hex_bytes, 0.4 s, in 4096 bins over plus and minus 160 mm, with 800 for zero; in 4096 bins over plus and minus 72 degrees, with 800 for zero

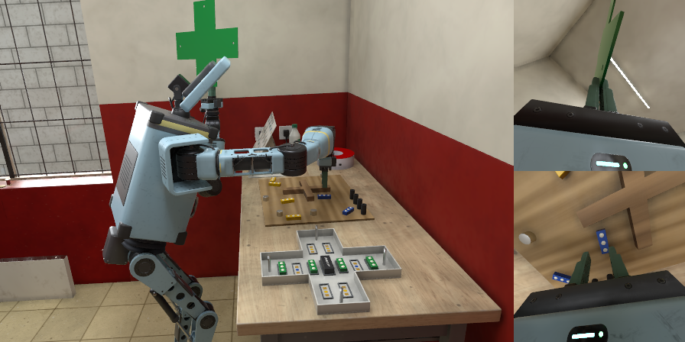R 257 554 1454, 0 100 -1, 12 1 99, 34. L -227 158 1843, 5 -100 6, -57 -8 -82, 4. Base. Camera 635, -1 32 95, 100 5 0

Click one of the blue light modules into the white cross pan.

80584B8F08038017F0B18800800800800800800FF0800800800
